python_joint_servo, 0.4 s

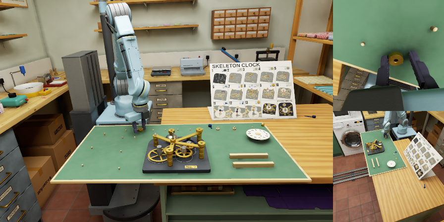R joints 76 23 12 141 -20 21 -8, 193 -293 26, 0 0 -100, -74 -67 0, 36. Torso joints 524. Base. Camera 364 -1211 482, -6 92 -38, 100 4 -5
arm.servo_j([1.322, 0.396, 0.208, 2.452, -0.349, 0.361, -0.138])
arm.gripper.move(0.036)
torso.move(0.524)
base.move(0.000, 0.000, 0.000)

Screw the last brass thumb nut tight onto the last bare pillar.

arm.servo_j([1.324, 0.395, 0.208, 2.454, -0.349, 0.361, -0.139])
arm.gripper.move(0.001)
